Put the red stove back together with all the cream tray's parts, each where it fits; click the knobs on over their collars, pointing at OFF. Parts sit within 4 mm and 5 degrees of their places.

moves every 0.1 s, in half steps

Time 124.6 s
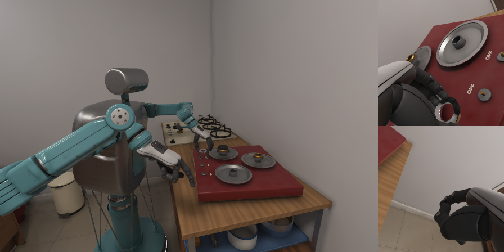C516 R480574356500600500597500477000t532578595i529610621m505540564e395556336 L511601469500600501408500540039t515481625i522427626m504428625e489559552

L496506396499540501500e515498430
L494508395499538499500e511504426
L493512396499538499500e507508424
L491510409497534500500e504506432
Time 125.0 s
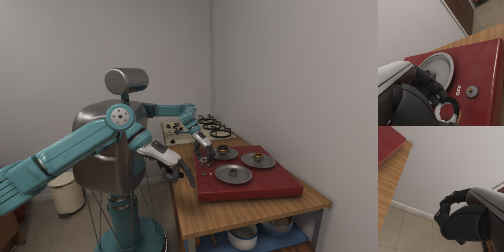C516 R480574356500600500597500477000t532578595i529610621m505540564e395556336 L510603446500600501424499565039t515481625i522427626m504428625e491559535

L491508430497526500500
L497506457499516499500
L500502482
hold
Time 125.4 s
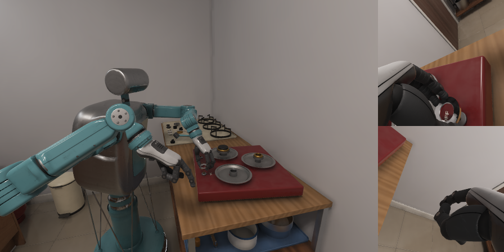C516 R480574356500600500597500477000t532578595i529610621m505540564e395557336 L509604436500600501433500574039t515481625i522427626m504428625e491560527

hold
hold
L500522500
L500542500
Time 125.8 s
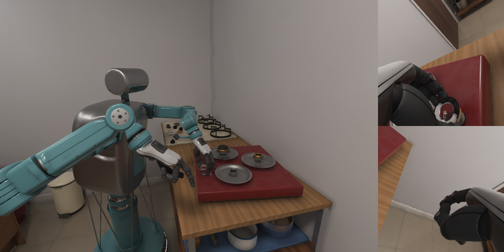C516 R480574356500600500597500477000t532578595i529610621m505540564e395557336 L509607436500600500433500574039t515481625i522427626m504428625e491561527

L501542501
L501530501
L500516500
hold
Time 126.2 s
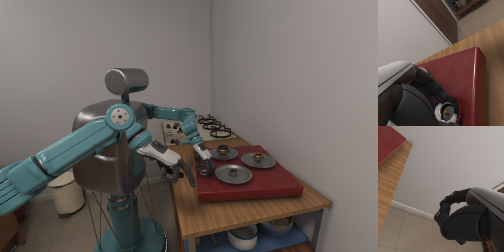C516 R480574356500600500597500477000t532578595i529610621m505540564e395557336 L509613436500600500433500574039t515481625i522427626m504428625e491565528

hold
L500500500
Lt501489498i499508498
L500502500t500496500i500503500m500501500
L500504500t500501500i500499500m500499500
Lt500501500i500499500m500498500
Lt500501500i500498500m500498500
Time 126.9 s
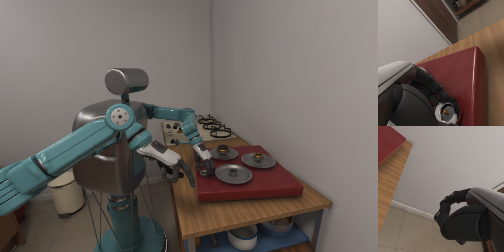C516 R480574356500600500597500477000t532578595i529610621m505540564e395557336 L509613436500600500433500574042t515483625i522426626m504426625e491566527

Lt500502500i500497500m500497500
L501498501t500505500i500493500m500495500
L504480513500496500500t500507500i500491500m500494500
L504460529500490500500t500504500
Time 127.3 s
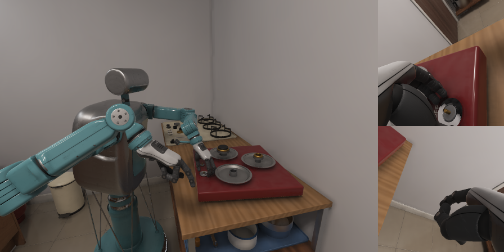C516 R480574356500600500597500477000t532578595i529610621m505540564e395557336 L510612437500600500432500573052t515488625i522420626m504421625e491565528

L507462561500478500500t500501500i499498500e502474547
L509476588501468501500t500499500i499501500e499482568
L510488601501462501500e494490578
L507494604501460501500e490496576
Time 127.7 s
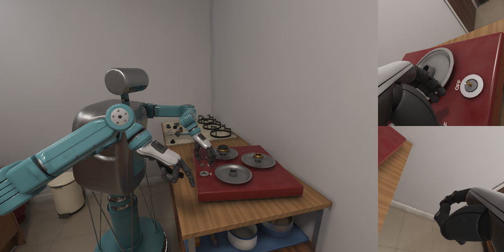C516 R480574356500600500597500477000t532578595i529610621m505540564e395556336 L511606454500600500418500557055t515488625i521418626m504419625e491561541

L506496602500462500500e486496574
L503498602500462500500
L503498602501462501500
L500500602501462501500
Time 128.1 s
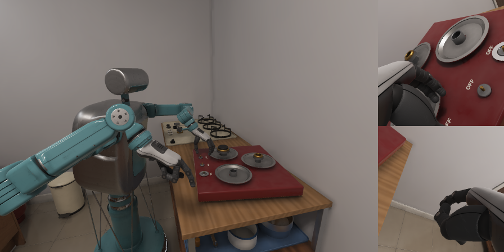C516 R480574356500600500597500477000t532578595i529610621m505540564e395556336 L512605476500600499405500532055t515488625i521418626m504419625e487561558

L496502600501462501500
L495502599501462501500e470494562
L495502599501462501500e466492560
L493502597501460501500e463496557
